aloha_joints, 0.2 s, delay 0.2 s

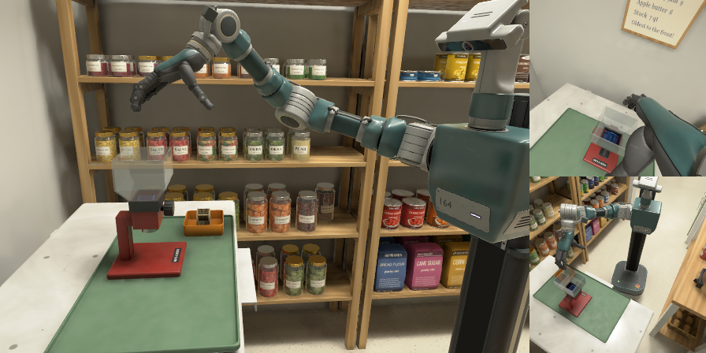R joints 106 46 -64 68 78 -88 42, 661 -271 371, 9 35 -93, 96 -27 -1, 96, tips 15 -31 112, 21 124 113, 4 124 113, -13 124 110, -29 121 89. Torso joints 626. Base. Camera 776 532 470, -36 -88 -30, -93 38 2
[1.844, 0.811, -1.116, 1.183, 1.361, -1.531, 0.741, 1.00, 0.015, -0.031, 0.112, 0.021, 0.124, 0.113, 0.004, 0.124, 0.113, -0.013, 0.124, 0.110, -0.029, 0.121, 0.089, 0.626, 0.000, 0.000, 0.000]

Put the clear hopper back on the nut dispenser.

done
